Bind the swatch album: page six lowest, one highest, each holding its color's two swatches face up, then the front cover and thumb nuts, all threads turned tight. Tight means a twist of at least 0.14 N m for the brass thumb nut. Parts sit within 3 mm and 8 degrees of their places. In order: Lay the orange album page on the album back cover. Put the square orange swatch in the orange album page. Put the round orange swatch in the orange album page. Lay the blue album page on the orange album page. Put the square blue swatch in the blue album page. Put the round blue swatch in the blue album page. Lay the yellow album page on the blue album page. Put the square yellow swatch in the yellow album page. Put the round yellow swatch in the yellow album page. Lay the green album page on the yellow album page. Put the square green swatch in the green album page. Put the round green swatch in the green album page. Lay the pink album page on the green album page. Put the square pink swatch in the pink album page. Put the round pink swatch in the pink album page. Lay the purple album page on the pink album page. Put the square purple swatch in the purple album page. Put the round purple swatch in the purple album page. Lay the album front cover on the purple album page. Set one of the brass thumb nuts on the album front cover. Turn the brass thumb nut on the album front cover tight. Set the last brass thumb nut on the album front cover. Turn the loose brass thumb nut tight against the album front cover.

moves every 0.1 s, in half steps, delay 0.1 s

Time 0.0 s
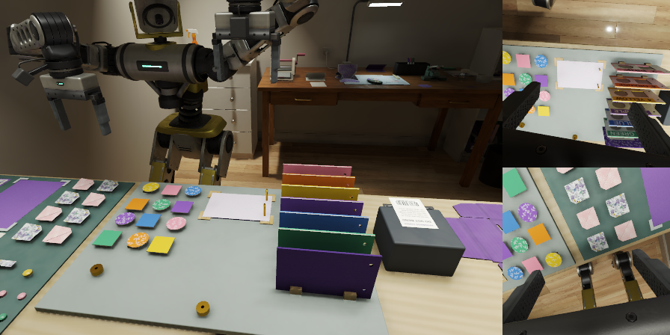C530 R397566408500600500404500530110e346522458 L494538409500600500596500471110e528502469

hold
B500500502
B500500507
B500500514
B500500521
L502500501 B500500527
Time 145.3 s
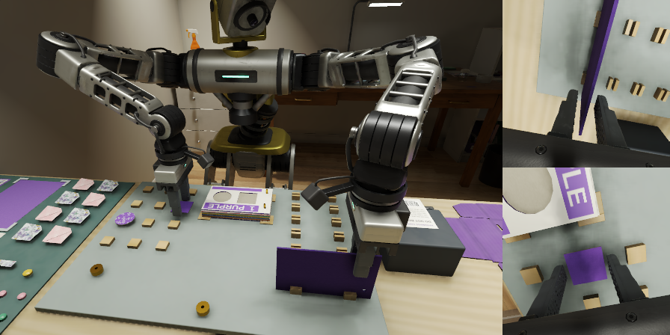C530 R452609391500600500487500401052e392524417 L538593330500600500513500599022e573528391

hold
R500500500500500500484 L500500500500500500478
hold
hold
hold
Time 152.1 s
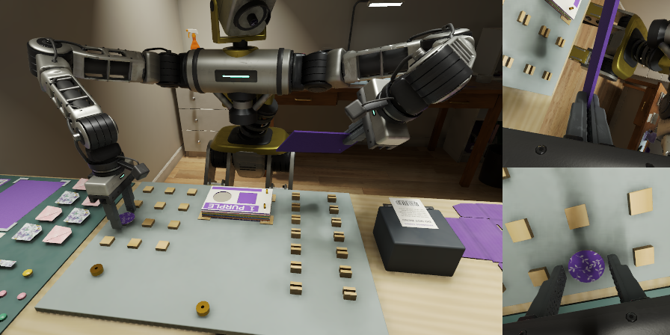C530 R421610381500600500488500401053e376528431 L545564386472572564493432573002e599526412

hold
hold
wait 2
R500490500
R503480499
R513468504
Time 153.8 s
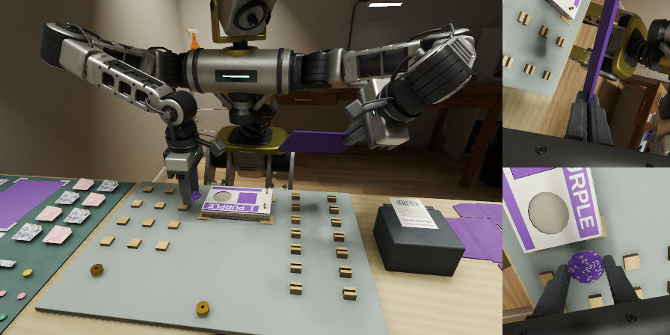C530 R467602393500600500487500401043e403520412 L545564386472572564493432573002e599526412

R563510517
R535512510
R513510504
R503506499
hold
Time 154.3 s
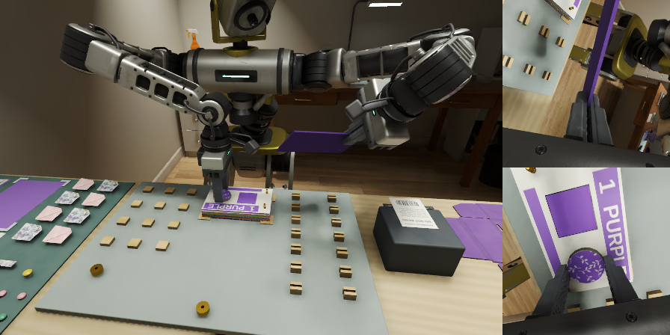C530 R477605395500600500487500401043e411521408 L545564386472572564493432573002e599526412

hold
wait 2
R500500500500500500510
R500500500500500500507
hold
hold
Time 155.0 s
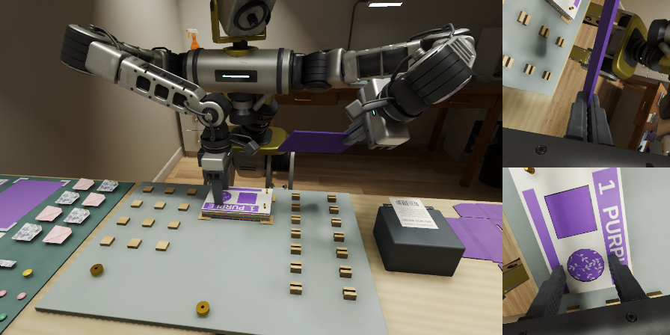C530 R477605395500600500487500401050e411521408 L545564386472572564493432573002e599526412

hold
hold
R500486500 L499500502512494503500
R499470502500498500540 L496500505525490508500
R501444503500490500540 L493502505531488508500e494506490
R501422503500480500540 L488500507530488508500
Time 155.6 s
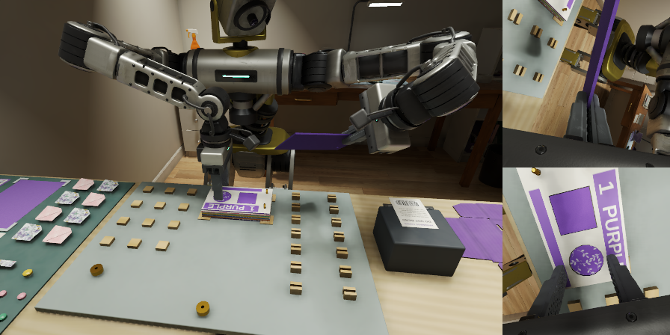C530 R477595396501600500493500400091e410518410 L543564387464557573492420559002e598528410

R500412504500470500529 L485498508529488509500
R500408504500464500500e492464521 L482500509529488509500
R500406504499462502500e494462522 L475500510530488508500
R502406505499462502500e496470518 L464498514530488508500
R504408506502462501500e499474515 L445498522530488508500
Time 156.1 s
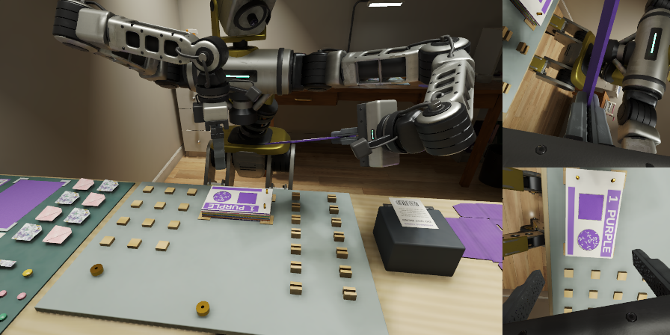C530 R477570397500600500527500404110e408509415 L536563390451532581493406533002e597531408

R509414509502462501500e507474512 L426500529529488509500
R535434515500462500500e532478502 L410498535529488509500
R559462519500462500500e553486492 L401498539531488508500
R567494521500466500500e559498484 L404502538531488508500
R560516518500474500500e552506483 L416504533527488508500
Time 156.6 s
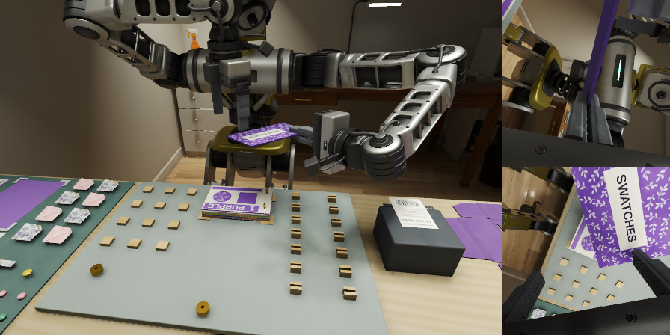C530 R488558401500600500556500417110e417504415 L513563400442507581498400507002e593535403

R540524513e537508487 L438504524515492505500
R521520508501496498500e517506493 L459504516
R507512503 L479502508
R502504501500500500500
hold
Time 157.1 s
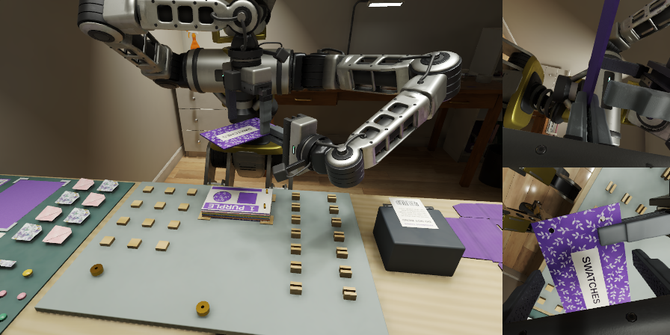C530 R494562403500600500561500421110e422505413 L503564404439500579500400500002e590537400

hold
hold
R498508499
R499516497
R499514497
R500510500498500499500
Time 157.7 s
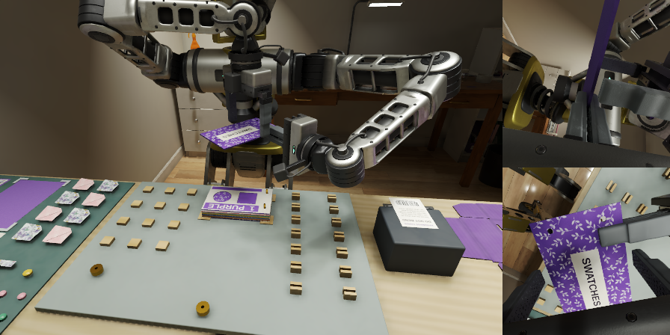C530 R494564403500600500561500421110e422506412 L503564403439500579500400500002e590537400

hold
hold
hold
R500500500500500500476
hold
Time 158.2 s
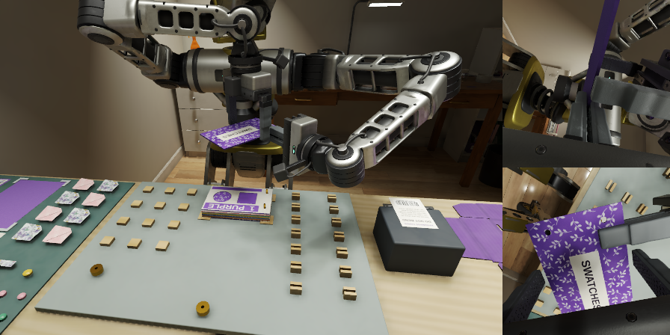C530 R494565403500600499561499421107e422506412 L503564403439500579500400500002e590537400

hold
hold
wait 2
L500500500500500500520
hold
hold
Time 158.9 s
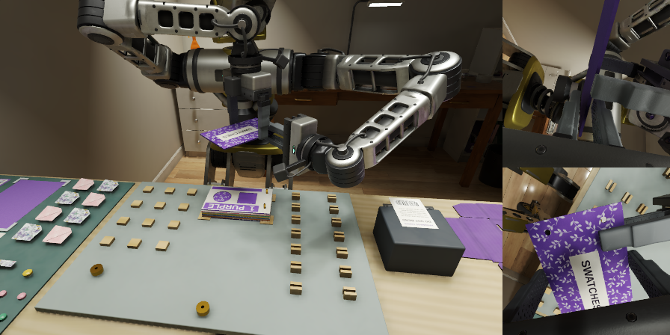C530 R494565403500600499561499421099e422506412 L503564404439500579500400500022e590537400

hold
R498500504 L515500483
R495500506 L540500448
R490508502500506500500 L554500442496500498500
R486526491500516500500 L552498465490504497500
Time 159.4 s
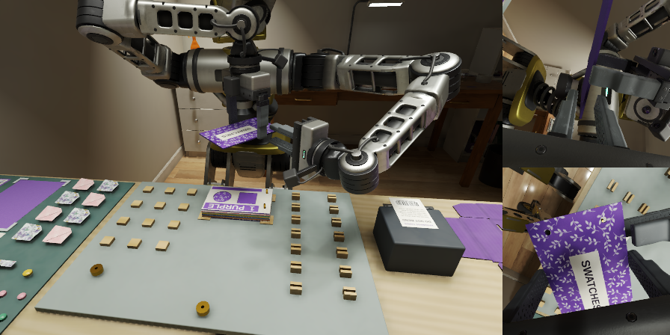C530 R492566403500600499560499420099e421507413 L511564395439501579500400501022e590537400

R483548481500526500500 L549498486480508495500
R479562474502534501500e488518492 L548498492471512491500e507474512
R479570470500538500500e488520492 L551498491467514491500e507472512
R482572469500538500500e492524489 L551500491467514491500e509476513
R493572472500538500500 L550500488467514491500
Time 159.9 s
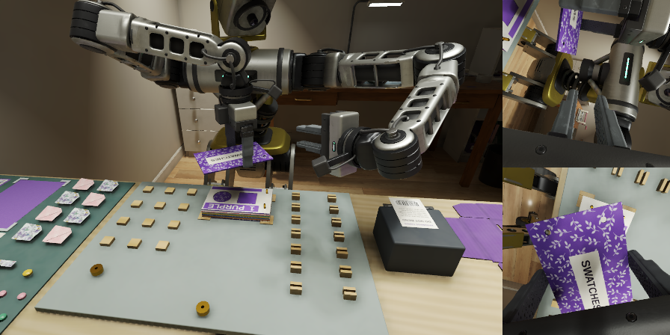C530 R487583396500600500532500405099e418512410 L525564392449527582494404528022e593532404

R510572478500538500500 L551500487465514490500
R520568485500538500500 L552500489465514490500
R520558492500538500500 L552500489465516490500
R513542495500536500500 L548500487465516490500
R505526498498530499500e514502498 L544500488465514490500
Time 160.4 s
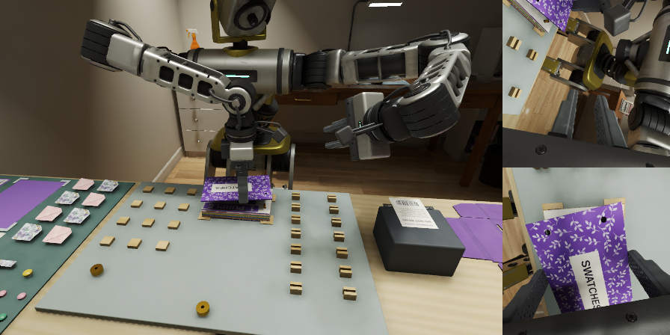C530 R491600393500600500493500400099e424520406 L540564388465560572492422562022e597527409

R503512499498520499500e508494502 L536500489470512492500
L526498492477510493500
L515500496485506495500
hold
hold
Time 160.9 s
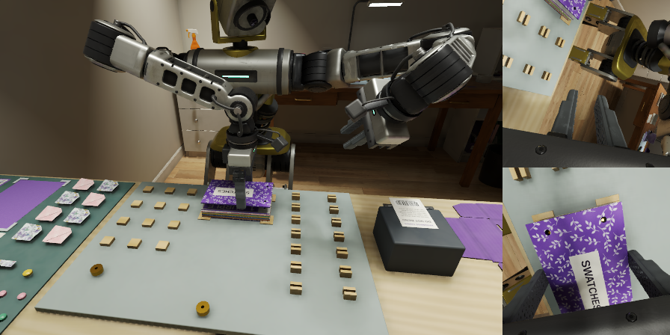C530 R491601392500600500487500401099e425519406 L545564386472572563493433573022e599526412

hold
R498502499
R497504501
R497508501
R500510500501500503500
R500512500
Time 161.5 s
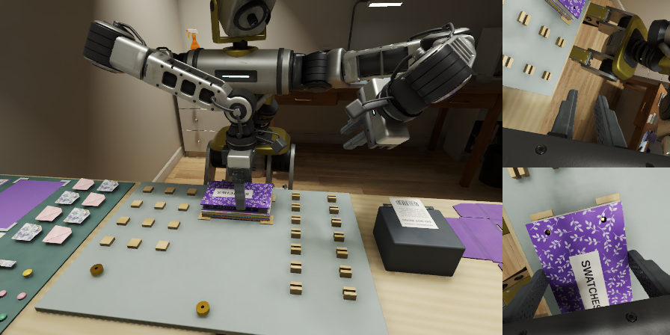C530 R491603392500600500487500401099e426520406 L545564386472572563493432573022e599526412

R500512500
R500510500
R500506500
hold
hold
R499504502
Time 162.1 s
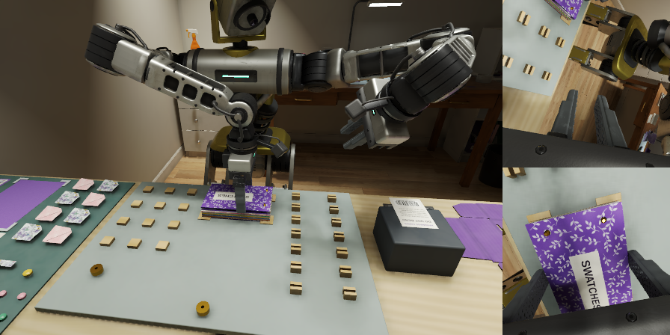C530 R491604392500600500487500401099e426521405 L545564386472572564493432573022e599526412

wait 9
R499500502
R499498502
R499498502500498500500
R500498500
hold
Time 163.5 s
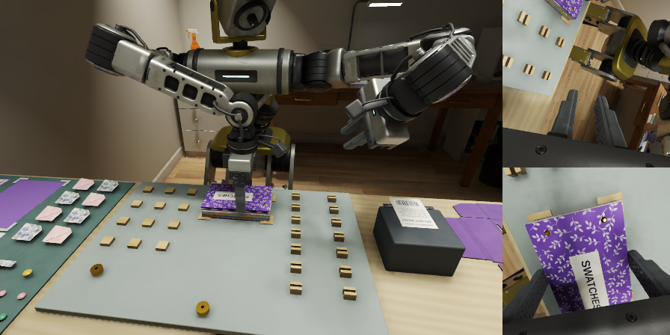C530 R491604393500600500488500401099e426521405 L545564386472572564493432573022e599526412

hold
hold
R500502500
R500506500
hold
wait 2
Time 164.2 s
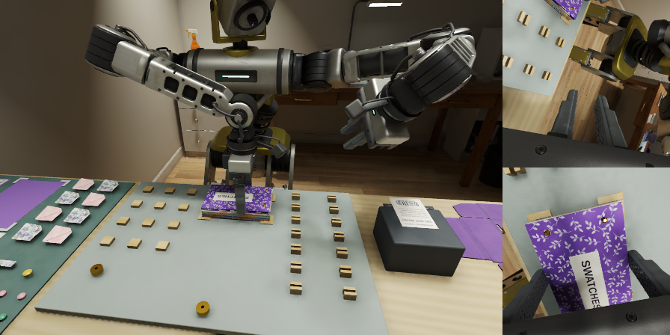C530 R491605393500600500488500401099e426521405 L545564386472572564493432573022e599526412

R500500500500500500510
R500500500500500500509
hold
hold
R500494500
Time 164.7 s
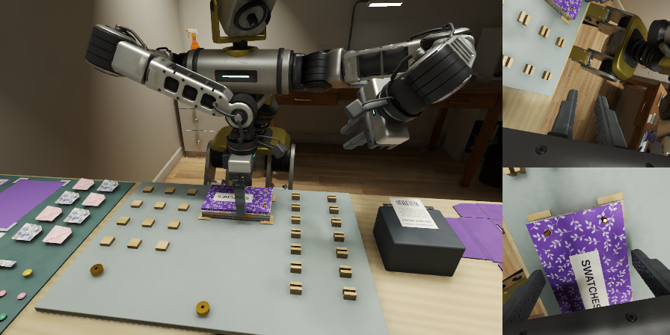C530 R491605393500600500488500401108e426521405 L545564386472572564493432573022e599526412

R500484500
R494476495500496500500
R484472488500486500500
R464476474500476500500
R438488457500466500500e449500509
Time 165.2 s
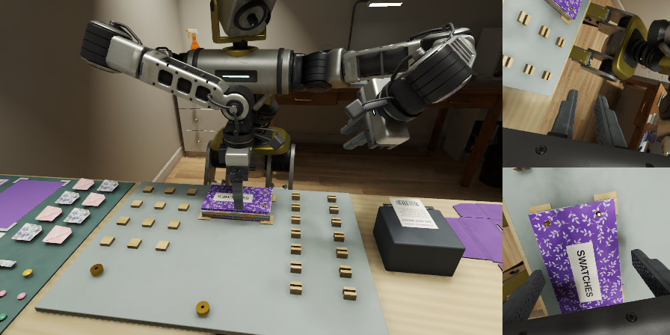C530 R487599390500600500498500400108e421520407 L545564386472572564493432573022e599526412

R424498446500462500460
R421500442500462500460
R421502442502462501460
R419502442500462500461
R419502442500460500500
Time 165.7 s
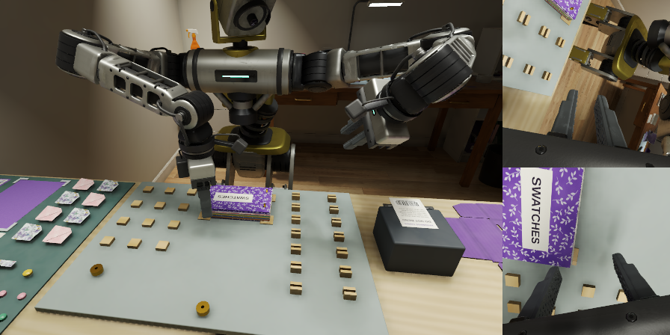C530 R465599374500600500534500406036e405524410 L545564386471572563493432573022e599526412

R421502442499460502500e466516510
R422502441499462502500e473512509
R419502442500462500500e476514508
R419502442500460500500
R421502442500460500500
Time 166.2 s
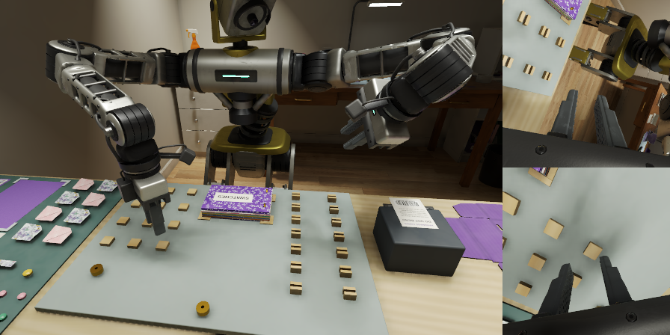C530 R442599358500600501566500425034e397529412 L545564386472572563493432573022e599526412

R421502442498460499500
R421504442498460499500
R431514449499464502500
R453532464499472502500
R474536481499480502500
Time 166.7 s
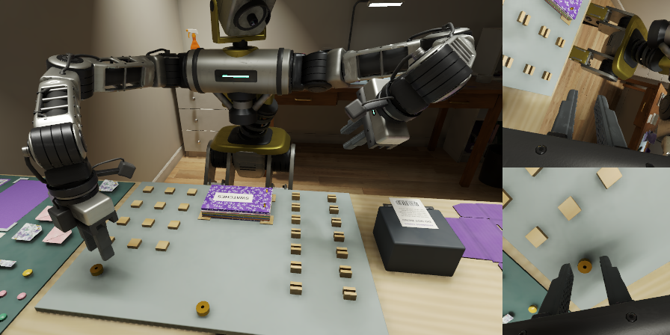C530 R422604344500600501588500452034e397537411 L545564386472572563493432573022e599526412

R488526492
R497514496498498499500e504498497
Re500496500
hold
hold
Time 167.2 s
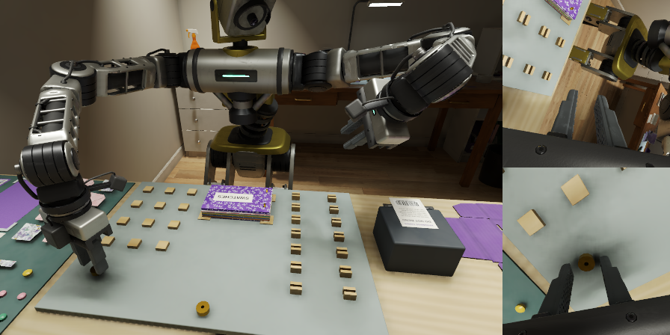C530 R422607343500600500589500454034e398538410 L545564386472572563493432573022e599526412

hold
hold
R500506500500502500500
R500514500500506500500
R500516500500510500500
R500514500500512500500
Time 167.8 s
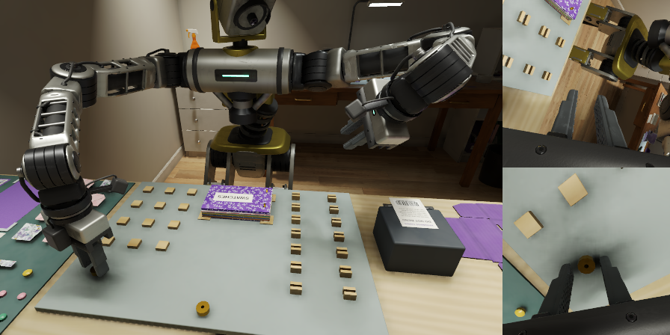C530 R422609343500600500586500449034e398539410 L545564386472572564493432573022e599526412

R500510500500510500500
R500506500500506500500
hold
hold
R500500500500500500475
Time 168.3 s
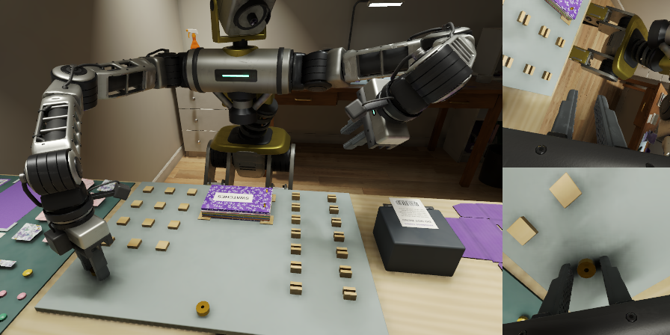C530 R422611343500600500584500446034e398540410 L545564386472572564493432573022e599526412

hold
hold
hold
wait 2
R500488500
R502476501
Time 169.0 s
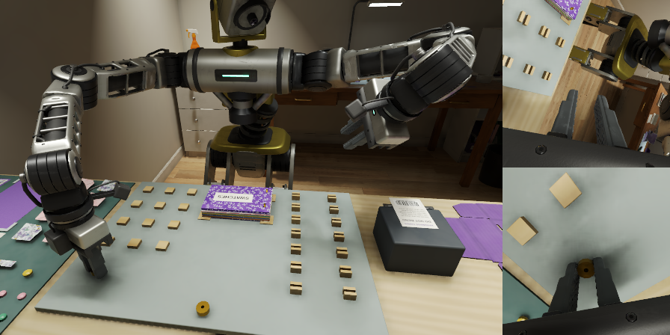C530 R422610343500600500584500446020e398540410 L545564386472572564493432573022e599526412

R504462502500488500500
R509452504500474500500
R527446517502466501500
R549450532502462501500e495464511
R565468544500462500500e496466509
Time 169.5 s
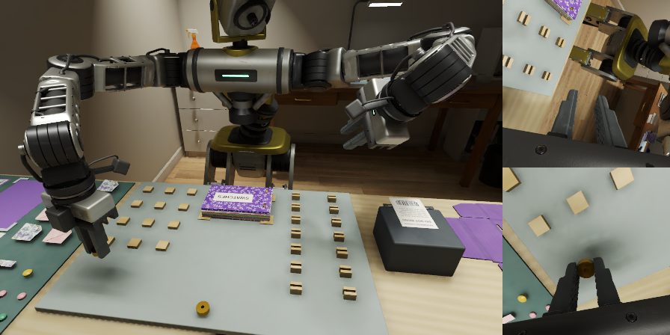C530 R428597347500600500595500468020e397533412 L545564386472572564493432573022e599526412

R573488551500462500500
R577498552500462500500
R579498553501462498500
R579498553501462498500
R577496552500462500500e522488491
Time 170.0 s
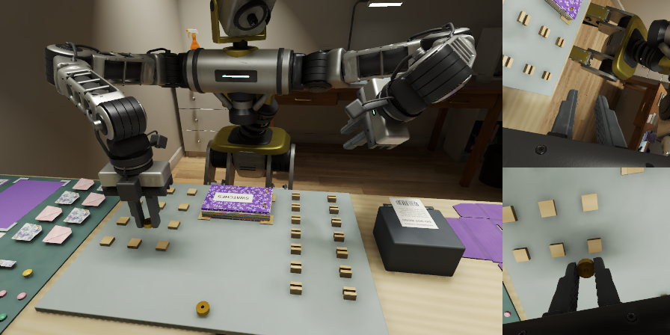C530 R451595363500600500600500508020e398529412 L545564386472572564493432573022e599526412

R575498551502462501500e527486491
R577498552502460501500e533492487
R577498552501462498500e536496486
R578496550501462498500e537494487
R577496552500462500500
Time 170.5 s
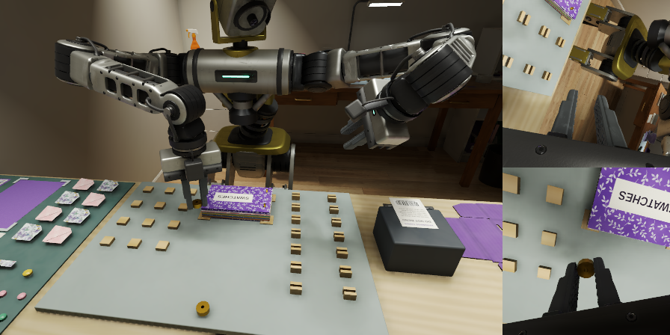C530 R473594377500600500590500544020e407527408 L545564386472572564493432573022e599526412

R579498553500462500500
R577498552501462498500
R577498552501462498500
R578498550500462500500e562494490
R576498550500462500500e565492493
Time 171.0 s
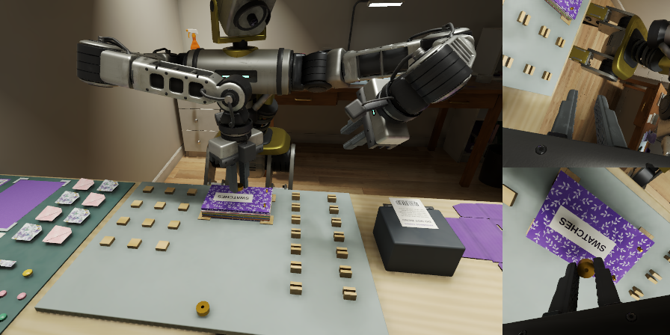C530 R494594392499600500568500573020e423526404 L545564386472572564493432573022e599526412

R565498544500464500500
R550500535500470500500
R532502522501482498500
R517502510
hold
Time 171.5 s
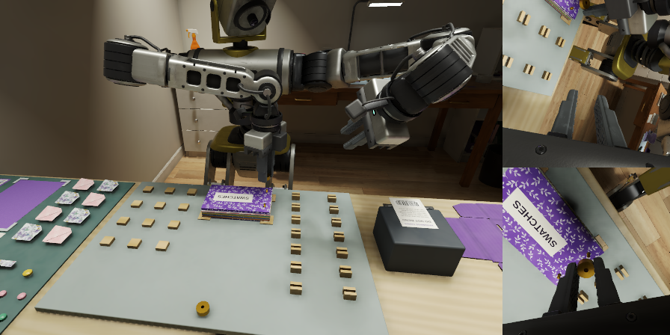C530 R504594398500600500553500585020e433527403 L545564386472572564493432573022e599526412

R502502501
hold
hold
hold
R498512499
R500524500
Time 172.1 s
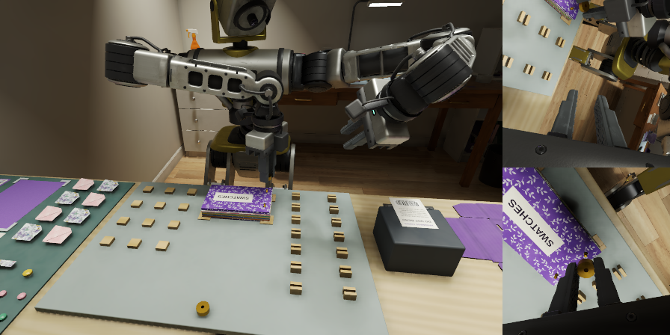C530 R505595398500600500553500585020e434528403 L545564386472572563493432573022e599526412

R500528500
R500526500
R500522500
R501518498
R500512500
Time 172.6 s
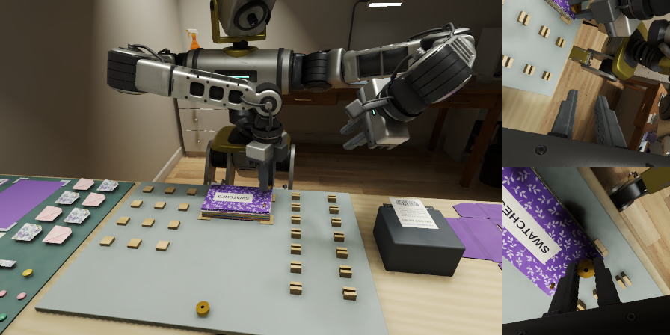C530 R505602398500600500553500585020e434531402 L545564386472572564493432573022e599526412

R500508500
hold
hold
hold
R500502500500544500500e504490502
R500502500500588500500
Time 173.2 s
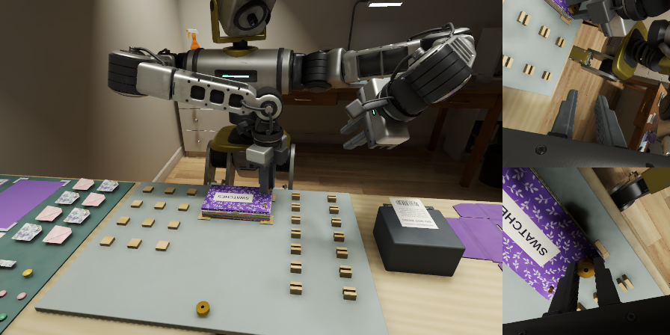C530 R505603398500600500564500577020e435531402 L545564386472572564493432573022e599526412

R500502500500602500500e505486503
R500502500500602500500
R500502500500604500500e507486503
R500502500500604500500
R500502500500602500500e509484504
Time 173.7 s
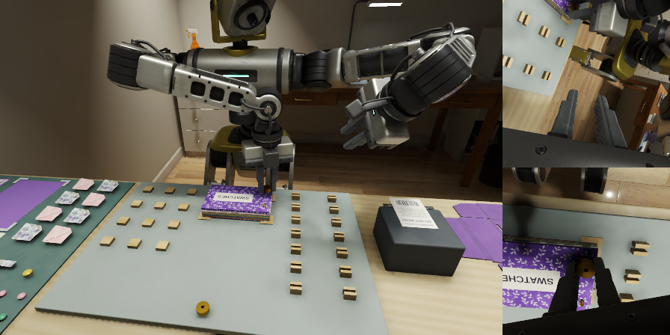C530 R504603398500600500600500499020e435527403 L545564386472572564493432573022e599526412

R500502500500602500500
R500502500500604500500e506482505
R500502500502604501500
R500502500502602501500e510480507
R501502498500602500500
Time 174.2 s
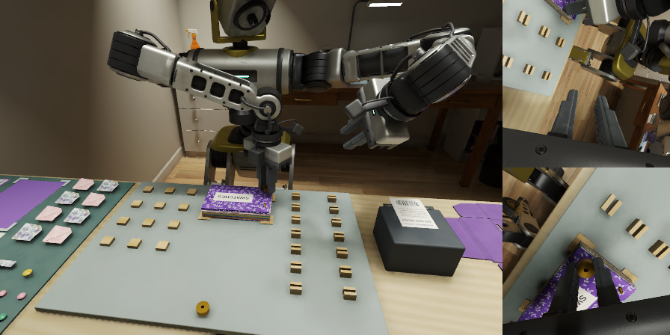C530 R504603398500600500555500417020e437522405 L545564386472572563493432573022e599526412

R501502498500604500500
R500502500500604500500e514478509
R500502500500604500500
R501502498500604500500e515476511
R501502498500602500500
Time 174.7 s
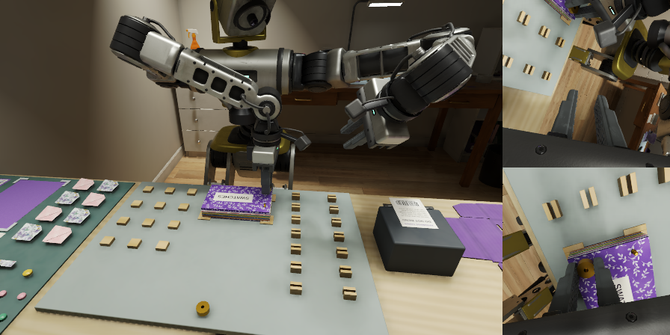C530 R504603398500600500461500408020e440516407 L545564386472572563493432573022e599526412

R501502498500602500500e518476513
R501502498500604500500
R501502498500604500500
R501502498500604500500e510490507
R500502500500604500500e501504498
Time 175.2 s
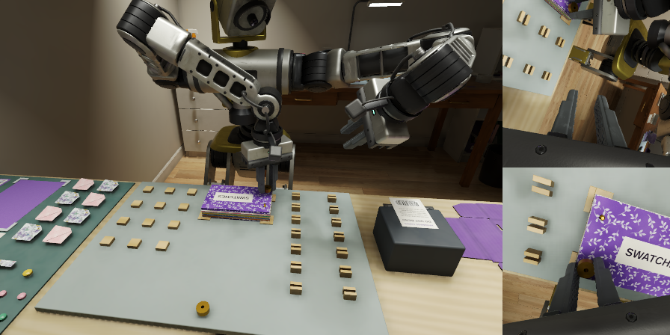C530 R504603398500600500402500481020e444510410 L545564386472572563493432573022e599526412

R500502500500602500500
R500502500500602500500e503500499
R500502500500604500500
R498502499500604500500e501504498
R500502500500602500500
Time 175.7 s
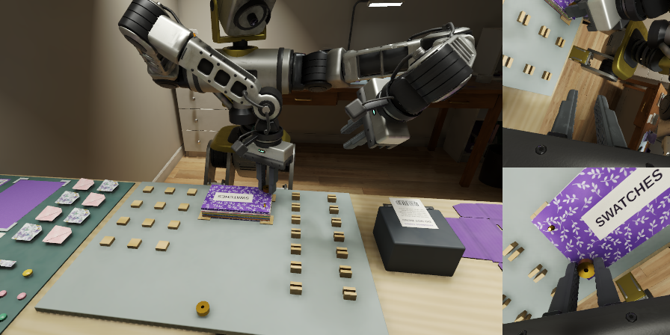C530 R505603398500600500430500571020e444510410 L545564386472572563493432573022e599526412

R500502500500596500500
R500502500500560500500
R498502499500520500500
hold
hold
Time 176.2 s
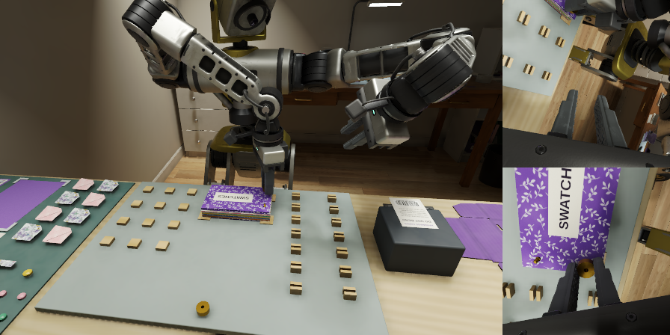C530 R505603398500600500479500598020e446508412 L545564386472572564493432573022e599526412

R500502500500498500510
R500502500500488500508
R500502500500450500500e493510492
R500500500500414500500
R500500500500396500500e481524484
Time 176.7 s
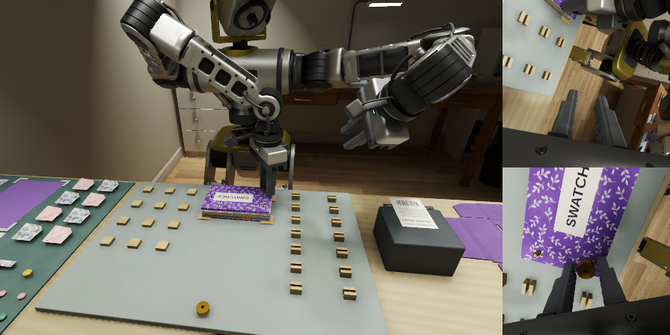C530 R505603398500600500438500578028e444511410 L545564386472572563493432573022e599526412

R500500500500394500500
R500500500500394500500
R500500500502394501500e485524489
R500500500500394500500
R500500500500394500500
